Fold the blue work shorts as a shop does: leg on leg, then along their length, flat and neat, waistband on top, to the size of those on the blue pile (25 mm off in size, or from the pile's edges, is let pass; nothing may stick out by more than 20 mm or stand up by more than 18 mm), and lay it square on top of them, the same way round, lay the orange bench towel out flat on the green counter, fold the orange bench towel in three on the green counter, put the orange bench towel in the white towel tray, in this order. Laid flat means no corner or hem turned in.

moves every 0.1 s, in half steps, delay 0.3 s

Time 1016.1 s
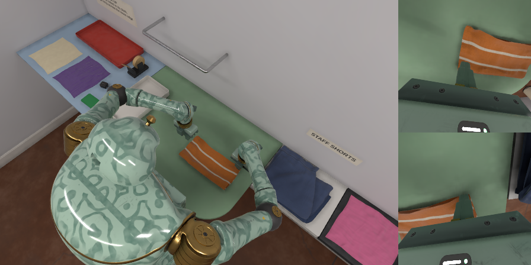C559 R547781366495600504575507434000e555710292 L484759394505600495575493434000e410698415

R500500500
hold
R500502500
R500504500
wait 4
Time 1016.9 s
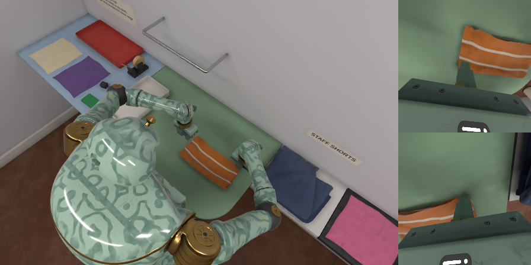C559 R547781366495600504575507434000e555711293 L484759394505600495575493434000e410698415

R499504499
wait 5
R500494500
R500482500
R500466500
R497456497
R494456492
R489458485
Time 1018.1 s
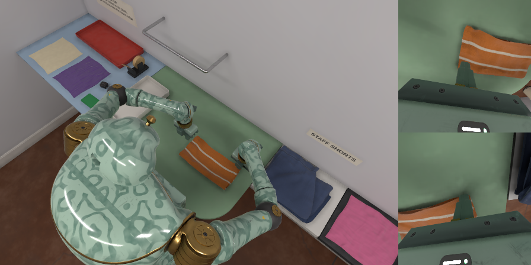C559 R547779366495600504575507434000e556709292 L484759394505600495575493434000e410698415

R480462471
R471466460
R467474453
R465480452
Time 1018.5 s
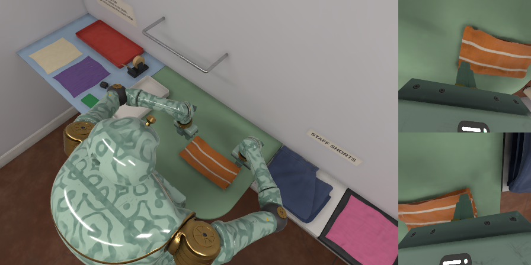C559 R546769364495600505575507434000e560705289 L484759394505600495575493434000e410698415

R471488460
R477496471
R487500485
hold
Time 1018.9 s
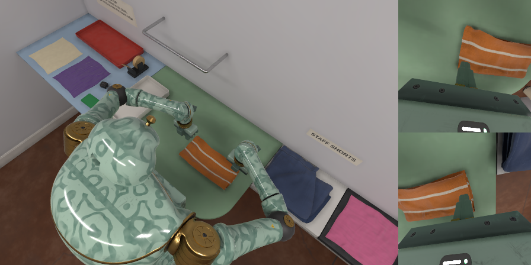C559 R539764354495600505575507434000e563704282 L484759394505600495575493434000e410698415

R499498499
hold
hold
hold
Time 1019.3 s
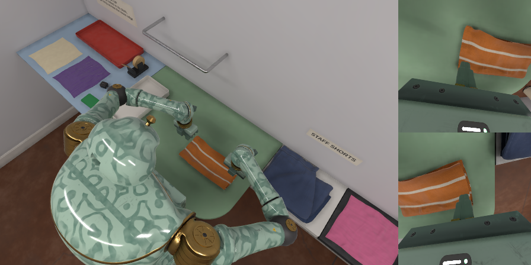C559 R536764352495600505575507434000e564704280 L484759394505600495575493434000e410698415

R500500500
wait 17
R500504500500500500535 L499506499500500500535
R500508500 L500512500
R500514500 L500520500
R500520500 L500528500
R500526500 L501536499
